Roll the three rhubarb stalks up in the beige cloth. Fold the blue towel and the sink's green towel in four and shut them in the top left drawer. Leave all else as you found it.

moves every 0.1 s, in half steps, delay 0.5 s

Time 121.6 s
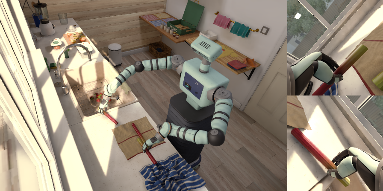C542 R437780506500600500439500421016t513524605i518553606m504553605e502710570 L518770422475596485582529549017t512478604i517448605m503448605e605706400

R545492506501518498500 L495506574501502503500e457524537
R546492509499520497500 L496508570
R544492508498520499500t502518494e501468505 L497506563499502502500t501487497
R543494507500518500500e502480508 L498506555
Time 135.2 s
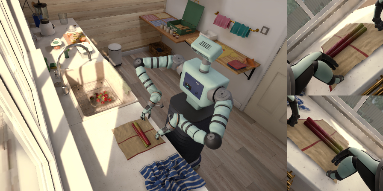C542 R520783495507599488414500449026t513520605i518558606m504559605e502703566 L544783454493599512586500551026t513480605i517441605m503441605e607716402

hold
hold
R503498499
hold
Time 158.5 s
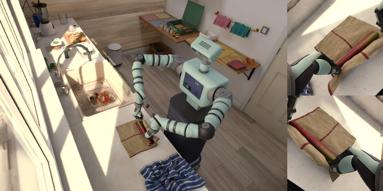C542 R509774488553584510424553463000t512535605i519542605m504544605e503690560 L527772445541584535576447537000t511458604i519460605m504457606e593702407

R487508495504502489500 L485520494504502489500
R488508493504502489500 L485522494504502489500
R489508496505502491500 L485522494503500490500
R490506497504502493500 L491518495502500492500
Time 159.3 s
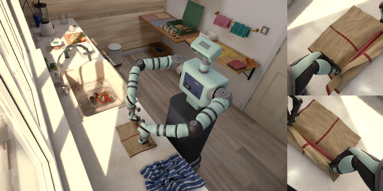C542 R503777485568572516434569470000t512535605i519542605m504544605e503698553 L519779441556571541565431530000t511458604i519460605m504458606e581711419

hold
R502498501 Li499499500
Lt502501500i499502499m500502499
hold
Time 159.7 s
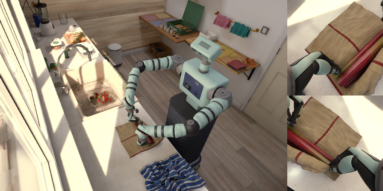C542 R502777485570570516436571471000t512535605i519542605m504544605e504700551 L519781441558570542565429529000t511458604i519460605m504458606e580712421

Lt502502500i500501500m500501500
Lm500501499
Lt501502500i501501500
Lt501502500i501500500
hold
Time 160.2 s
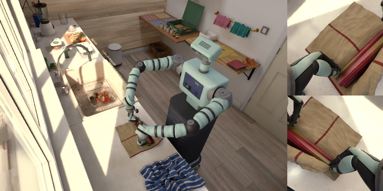C542 R502778485570570516436571471000t512535605i519542605m504544605e504700551 L519781441558570542565429529000t511460604i518458605m503458606e580712421

Lm500500501
Lm500500501
Lt500501500
Lt500502500
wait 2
Lt500500499m500500499
hold
Li501499500
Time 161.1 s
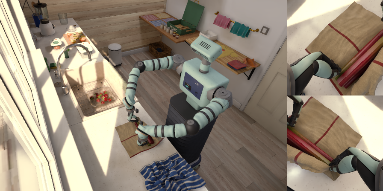C542 R502777485570570516436571471000t512535605i519542605m504544605e504700551 L519781440558570542565429529000t511462602i519459605m503458606e580712421

hold
L505490503498500503500t500502500i501497501m499498500
L510478503496498511500t500510501i502489503m499491501
L516470505496498519500t500519501i501480502m499484501
L520464505495498520500t500520501i501480501m500485500
L522466506494498522500t501514501i500484500m501488500e536466463
L520472510493498524500i499493499e536470468
L519482511490498524500i498498499m501497500
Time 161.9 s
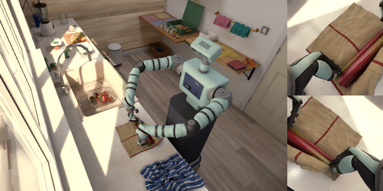C542 R502778485570570516436571471000t512535605i519542605m504544605e504700551 L519779441555573541567433531000t510464602i520458606m502456606e582710418

L521492515488498523500i498501499
L522494518488498523500t501499500
L523496521487498525500
L525496524484500527500t501499500i499501499m501500499
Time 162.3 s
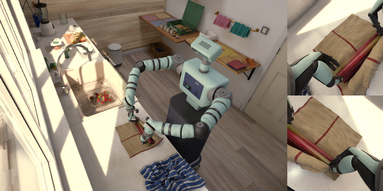C542 R502777485570570516436571471000t512535605i519542605m504544605e504700551 L523772442540584537577447535031t511483604i520438607m502440606e591703409

L528498528484500527500t501499501
L526498530483500529500
L524498533483500529500
L524498533483500529500
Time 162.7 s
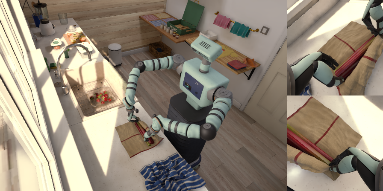C542 R502778485570570516436571471000t512535605i519542605m504544605e504700551 L527772445523593529585466540031t512483604i519439606m503439606e597700404

L524500533482498531500
L523500532482498531500
L521500531482500531500
L521500531482500531500e491548515
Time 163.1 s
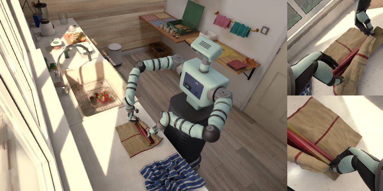C542 R502777485570570516436571471000t512535605i519542605m504544605e504700551 L531772451501599516590492543030t512482605i518440605m504439605e601703403

L519500530483500529500
L515500525483500529500
L514502520484500527500
L511502516484500527500
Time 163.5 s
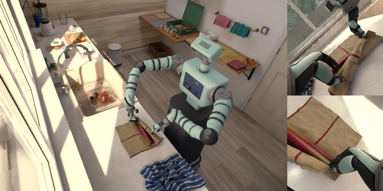C542 R502777485570570516436571471000t512535605i519542605m504544605e504700551 L535772458478597502588519543030t513482605i518440605m504439605e600712404

L509504512486500527500
L508506507487500525500
L507512504487500525500e518542513
L503518502487500525500e520546514
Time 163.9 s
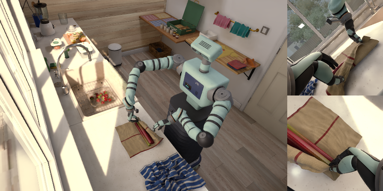C542 R502777485570570516436571471000t512535605i519542605m504544605e504700551 L538772463457590490581544539030t513482605i518440605m504439605e600724408

L503524502487500525500e520544517
L502524501491500523500e519538516
L502520501492500516500e515528514
L497514498495500509500e509518508
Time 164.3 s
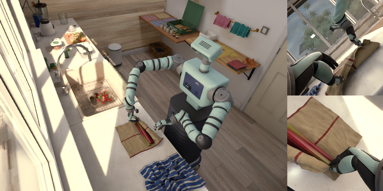C542 R502777485570570516436571471000t512535605i519542605m504544605e504700551 L539774464440578481570563533030t513482605i518440605m504439605e602734412

L490504494e503504502
L482502491
L472500488
L470498487
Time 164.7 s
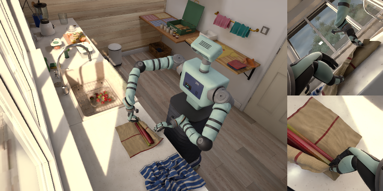C542 R502778485570570516436571471000t512535605i519542605m504544605e504700551 L539779464428565475559576528030t513482605i518440605m504439605e607743415

L475498487
L482498491
hold
hold
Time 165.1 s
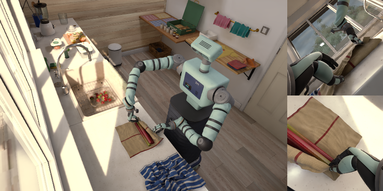C542 R502777485570570516436571471000t512535605i519542605m504544605e504700551 L534781462428564475558576528030t513482605i518440605m504439605e606743415

hold
L502494501
L502492501t500497500i500502500m500502500
Lt500495500i500504500m500504500
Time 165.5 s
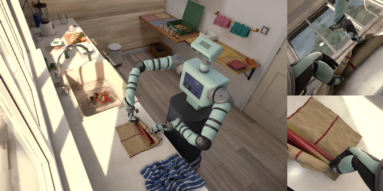C542 R502778485570570516436571471000t512535605i519542605m504544605e504700551 L530781460428564475558576528030t513482605i518440605m504439605e604741415

Lt500495500
Lt500495500i500504500m500504500
Lt500495500i500504500m500504500
Li500504500m500504500
Lt500495500i500504500m500504500
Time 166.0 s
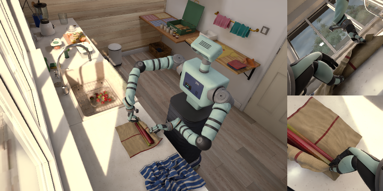C542 R502777485570570516436571471000t512535605i519542605m504544605e504700551 L530780460428564475558576528028t513481605i518440605m504440605e604741415

Lt500495500i500504500m500504500
Lt500495500i500504500m500504500
Lt500495500i500504500m500504500
Lt500495500i500504500m500504500
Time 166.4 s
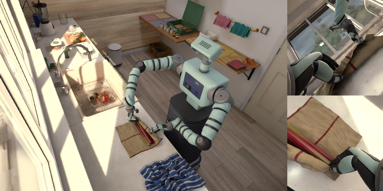C542 R502777485570570516436571471000t512535605i519542605m504544605e504700551 L530780460428564475558576528017t513475605i518445605m504445605e604741415

Lt500495500i500505500m500504500
Lt500495500i500505500m500505500
Lt500494500i500505500m500505500
Lt500493499i500506499m500505500
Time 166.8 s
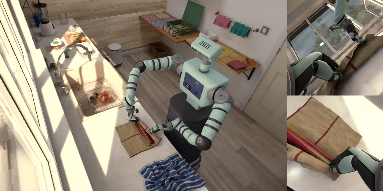C542 R502777485570570516436571471000t512535605i519542605m504544605e504700551 L530780460428564475558576528007t513470605i518450605m504449605e604741415

Li500507499m500506500
Lt500496499i500508498m500506499
Lt500494499i499504499m500504499
Lt501484495i499508497m500504497
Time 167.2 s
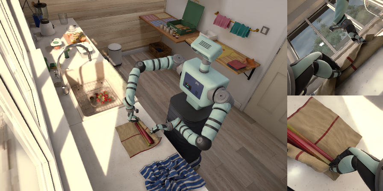C542 R502777485570570516436571471000t512535605i519542605m504544605e504700551 L530780460428564475558576528000t513466605i518453606m504454605e604741415

Lt502475491i498513495m500507496
Lt503471488i498517493m500509495
hold
hold
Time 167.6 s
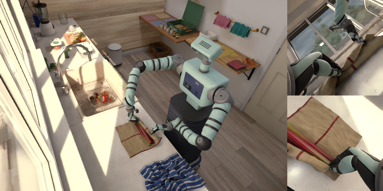C542 R502777485570570516436571471000t512535605i519542605m504544605e504700551 L530780460428564475558576528000t513467606i519455606m504457607e604741415

L499492497505502496500m502507496
L498486496511504490500
L498482496514504485500e492462479
L499482495515506483500
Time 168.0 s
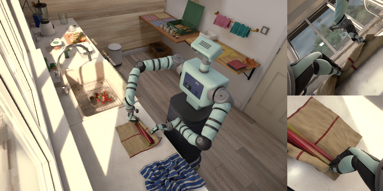C542 R502777485570570516436571471000t512535605i519542605m504544605e504700551 L530780460428564475558576528000t513466606i518456606m502458606e604741415

L497480493516506484500
L497480493517506482500
L496480495516506481500
L498482496515506483500e494452483
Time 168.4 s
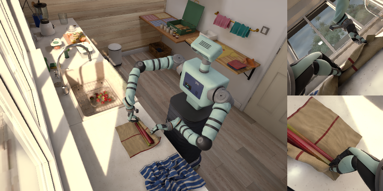C542 R502777485570570516436571471000t512535605i519542605m504544605e504700551 L530779459431569480563572531000t513466606i518456606m503458606e604736412

L499484495513504487500
L498486496512504488500
L498490499
hold
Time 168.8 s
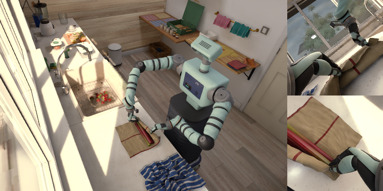C542 R502777485570570516436571471000t512535605i519542605m504544605e504700551 L529775458440580492573558536000t513466606i518456606m504458606e603727407

hold
hold
L499494497506500494500
L494494494510502487500
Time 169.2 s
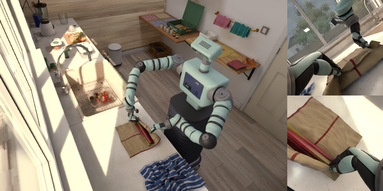C542 R502777485570570516436571471000t512535605i519542605m504544605e504700551 L528773458448585502579547538000t513466606i518456606m504458606e603720405

L491494492512502484500
L491492492516502481500
L489492491517502480500e494456494
L489492491517502480500e490452497
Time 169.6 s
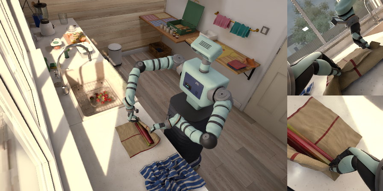C542 R502777485570570516436571471000t512535605i519542605m504544605e504700551 L528773457450586504580545539000t513466606i518456606m504458606e603719404

L490492489517502480500
L488494488517502480500
L487494490515502479500
L489494491512500479500
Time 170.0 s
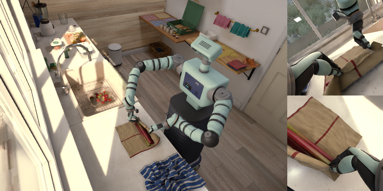C542 R502777485570570516436571471000t512535605i519542605m504544605e504700551 L526772456462591514586529542000t513466606i518456606m504458606e602711403

L491494492510500480500
L491498492510502480500
R501498503 L489500491510500480500
R499498502 L489500491508500479500
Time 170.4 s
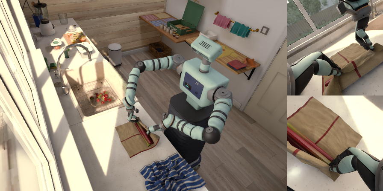C542 R502777485570570516436571471000t512535605i519542605m504544605e504700551 L523772454477594527590509543000t512466606i518456606m504458606e601702403

L491502492507500481500e475472518
R500498500 L492504490509500482500e474476520
R500498500 L492506490510500480500
R499498502 L492506490508500479500
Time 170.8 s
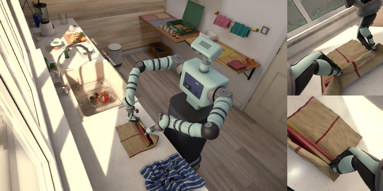C542 R502778485570570516436571471000t512535605i519542605m504544605e504700551 L521772452492594534590492543000t512466606i518456606m504458606e597695405

R497498501 L493506491507500481500
L492508493507500481500
R499500502 L493512491509500477500
R499502502 L493516491510502476500
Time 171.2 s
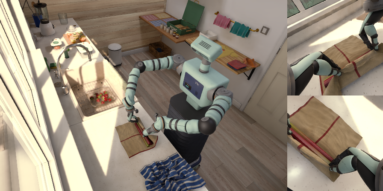C542 R502778484570570516436571471000t512535605i519542605m504544605e504700551 L519773450506591541588476541000t512466606i518456606m504458606e592690408

R498504499 L493520491510502476500
R498504499 L495522492510502476500
R499504502 L497520493511502478500
R499502502 L499516495509502482500
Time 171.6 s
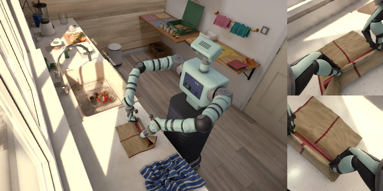C542 R501778484570570516436571471000t512535605i519542605m504544605e504701550 L517775449520586547582459539000t512466606i518456606m504458606e588692412

L502512497
R501500503 Lt503473490i498515494
Lt503472488i498516493
Lt503471488
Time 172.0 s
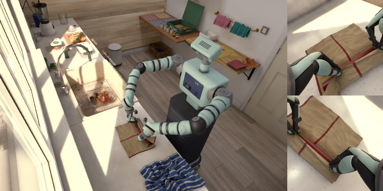C542 R500779484570570516436571471000t512535605i519542605m504544606e504702550 L515779448534577554574443534000t513466606i518456606m504457606e583701416

Lt501476491i495512495m500506497
Lt500482494i496510496m500504498
Lt500487496i497508497m500502499
Rt503522490i497487494
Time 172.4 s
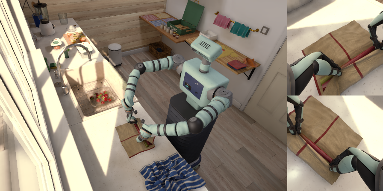C542 R500780483570570516436571471000t512535605i519542605m504544606e504702549 L514780448538574556572439533000t514466606i521457606m504459605e582703417

Rt503513494i498494497m499498498
Rt501496499i499508500m499509500 Li499509497
Rt501484500i498517500m499516500
Rt501481500i499518500m500516500
Ri500516499m500513500
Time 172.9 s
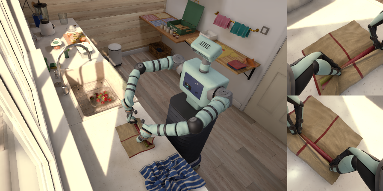C542 R500780483570570516436571471000t512535605i519542605m504544606e504702549 L514780448538574556572439533000t512465606i518455606m503459605e582703417

Rt500493500i499510500m500512502 Lt501486496m500503499
Ri500508500m500512502 Lt501485495i499510496
Ri499508501m500512502 Lt501484495m500503498
Ri500508501m500512503 Lt501486496i499509497
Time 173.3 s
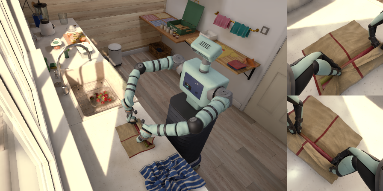C542 R500780484570570516436571471015t513525605i518553605m503552604e504702550 L515780448538574555572439533000t512465606i518455606m503459605e582703417

Rm500513503 Lm501502499
Ri500508502m500514504 Lm501503499
Ri500508502 Lt501485495
Ri500508502m500515504 Lt501484495i498510496m500504498
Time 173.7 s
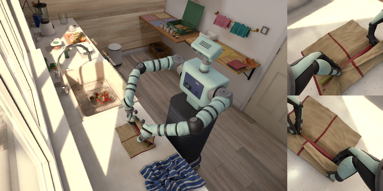C542 R500779484569570516436571471027t513518605i518558604m503556603e504702550 L515781448538574555572439533000t513465606i519455606m503459606e582704417

Ri500509502m501515504 Lt501483494i498511496
Rm501516503
R500504500499500502500t500496500i500514501m501521503 Lt501486496i499509497m501502499
R495500497496500507500t500490500i500521499m501528501
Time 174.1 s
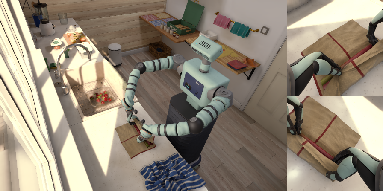C542 R500779484569570516435570471028t513518605i517559605m503557604e504702550 L515781448538574555572439533000t513465606i519455606m503459606e582704417

R490494494494500510500i500522498m501530500 Lm501502499
R484490492495500513500i500521498m500529499 Lt501484495i498510496m500503498
R484492492494500515500i501516498m500524499
R485490494493500512500i500504500m499518499
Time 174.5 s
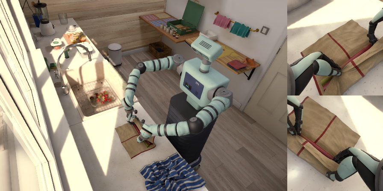C542 R500778483569571516435570470030t513517605i517560606m504559604e504701550 L515781448538574555572439533000t512465606i518455606m503459605e582704417

R491488495495500509500i500491501m499499500 Lt501483494
R499490497i500488501m499484501 L504498500500500500500t502481493i499513495m501504498
Ri500490501m500481501 Lt502479492i499514494m501505497
Ri500495500 Lt502478491i498515494
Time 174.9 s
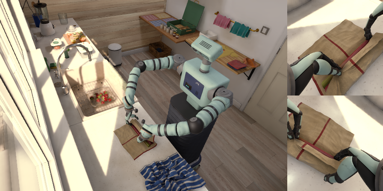C542 R496776482561578512428561467062t512508605i518582604m504584605e504698551 L515781448538574555572439533000t512465606i518455606m503459605e582704417

R502496501 L503498502t502477491m501506497
Rm500497500 Lt502476491i496515494
Lt503475490
Lt504474489i499517492m500507496
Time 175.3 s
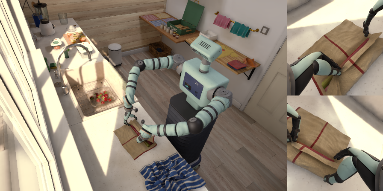C542 R494775481558581511426558466055t512508605i518573605m503577605e504697552 L515781447538574555572439533000t513464606i520455606m503459605e582703417

Li501518493
hold
hold
hold
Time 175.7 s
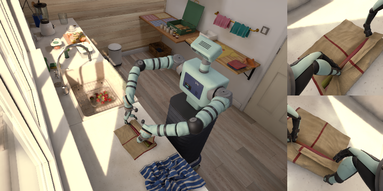C542 R494775481558581511426558466050t513508605i518571605m504571605e504697552 L515781447538574555572439533000t512464605i515455606m504459605e582703417

hold
hold
hold
hold
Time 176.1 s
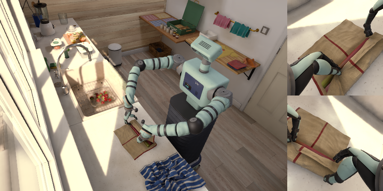C542 R494775481558581511426558466050t513508605i518571605m504570605e504697552 L515781447538574555572439533000t513464606i518455606m503459605e582703417

hold
R508482502497498505500t500498500i500503500m500503500e500484504
R514464504492496509500t500492500i500508500m500508500e498466515
R519460504490496513500t500487500i500514500m500514500
